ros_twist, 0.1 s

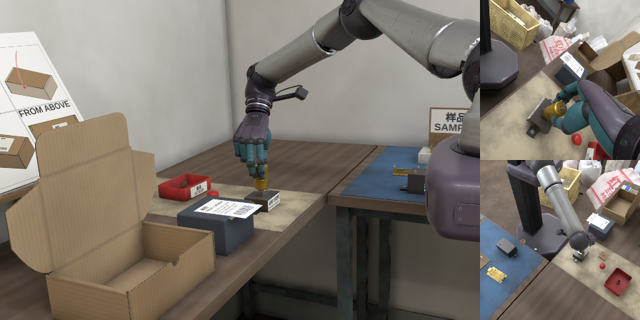R 557 -282 88, 0 0 -100, -11 99 0, 24, tips 14 25 124, 25 64 125, 6 63 124, -10 40 61, -21 40 55. Base. Camera 93 828 431, 41 -88 -25, -91 -41 -6

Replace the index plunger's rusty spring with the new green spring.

twist: {linear: {x: 0.000, y: 0.000, z: 0.000}, angular: {x: -0.01, y: 0.01, z: -1.98}}
gripper: {position: 0.009}
thumb: {thumb_x: 0.000, thumb_y: 0.000, thumb_z: 0.000}
index: {index_x: 0.000, index_y: 0.000, index_z: 0.000}
middle: {middle_x: 0.000, middle_y: 0.000, middle_z: 0.000}
ring: {ring_x: 0.000, ring_y: 0.000, ring_z: 0.000}
little: {little_x: -0.003, little_y: 0.002, little_z: -0.013}
cmd_vel: {linear: {x: 0.000, y: 0.000}, angular: {z: 0.00}}
